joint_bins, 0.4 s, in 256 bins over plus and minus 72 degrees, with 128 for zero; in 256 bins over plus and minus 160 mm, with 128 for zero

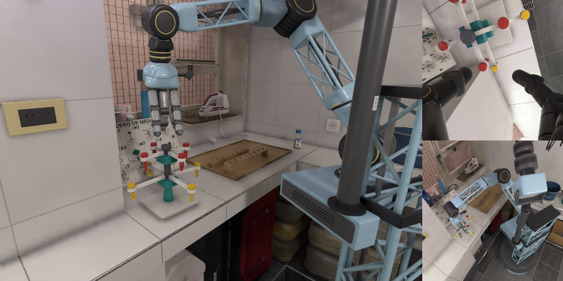R joints -25 32 70 92 -43 79 -80, 308 610 360, 21 1 -98, -98 0 -21, 60, tips 0 -43 176, 30 123 158, 0 40 178, -30 125 157. Torso joints 501. Base. Camera -460 728 503, 90 -34 -27, -35 -94 1

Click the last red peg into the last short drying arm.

done
